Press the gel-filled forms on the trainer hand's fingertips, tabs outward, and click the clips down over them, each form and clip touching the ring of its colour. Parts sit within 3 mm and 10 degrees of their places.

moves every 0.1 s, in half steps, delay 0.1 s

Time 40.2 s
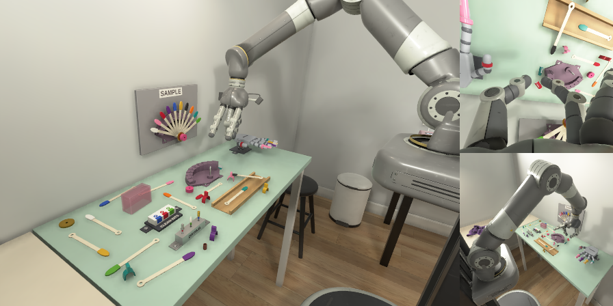C522 R507572478496599487475487404018t500478676i530624657m500519678r470624657e589454450

R459562474499422499500
R470560479500442500500
R483540489501466501500
R493518493501486501500
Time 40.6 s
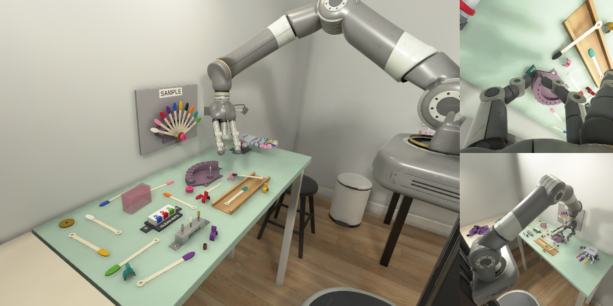C522 R499584473504599486527486405018t500478676i530624657m500519678r470624657e578467454

hold
R500502500500500500500
hold
hold
R503504503500504500500
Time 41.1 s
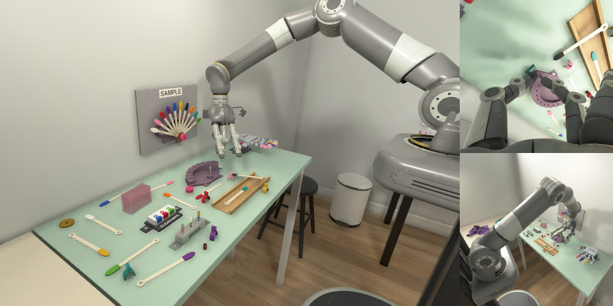C522 R498585472505599487530486406018t500478676i530624657m500519678r470624657e577468454

R504512504500506500500
R504520504
R503528503499502501500
R501532501
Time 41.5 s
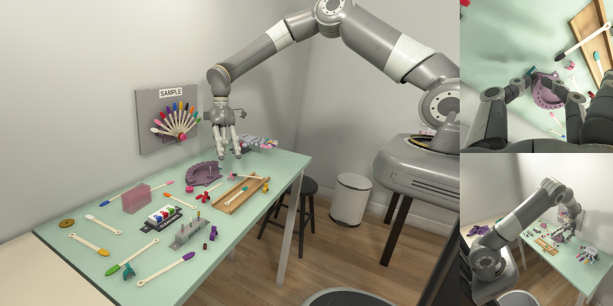C522 R499588473504599487528486405018t500478676i530624657m500519678r470624657e577469455

R499532501500502500500
R499528499
R500526500
R501520501
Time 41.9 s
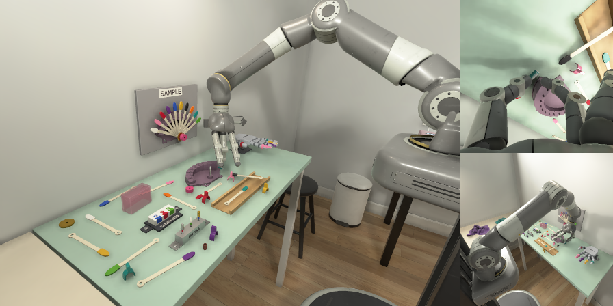C522 R499595473504599486526486405018t500478676i530624657m500519678r470624657e575473456

R500516500
R500510500
R500506500
hold
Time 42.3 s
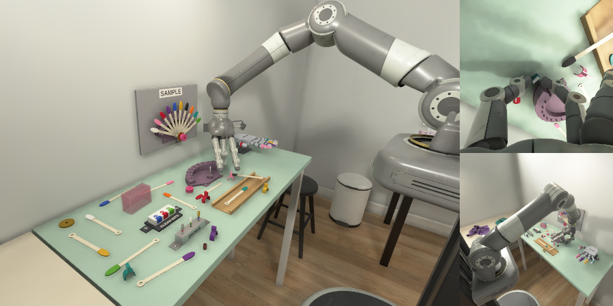C522 R499598473504599486526486405018t500478676i530624657m500519678r470624657e574475457

hold
Rt500499500i500502498m500497500r500502498
Rt500506500m500494498
Rt500509497m500494498
Rt500509497m500494498
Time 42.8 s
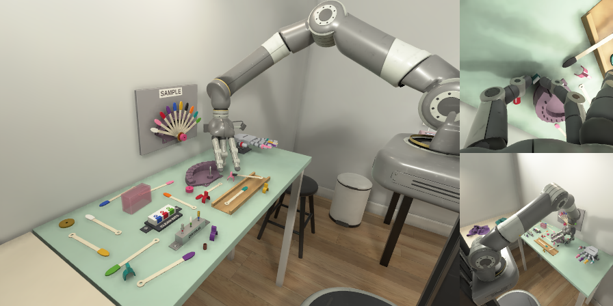C522 R499599473504599486526486405012t500480676i530626656m500516677r470626656e574475457

Rm500494497
R500500500m500494498
Rm500496498
hold
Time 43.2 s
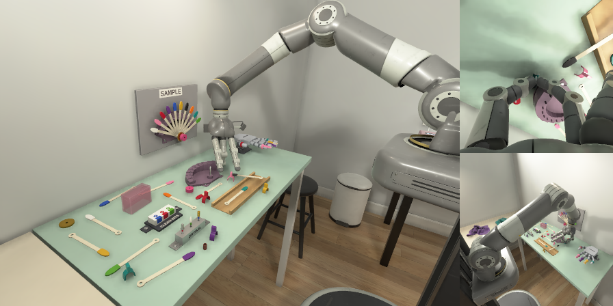C522 R499599473504599486527486405000t500487673i530626655m500510675r470626655e574475457

Rt500502499m500498499
Rt500504499m500497499
Rt500505498m500496498
Rt500505498
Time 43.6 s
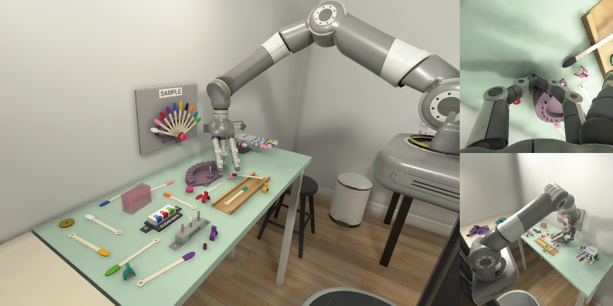C522 R499599473504599486527486405000t500488673i530626655m500509674r470626655e574475457

Rm500496498
R501500504
R504500507t500503499
R509500514m500497499
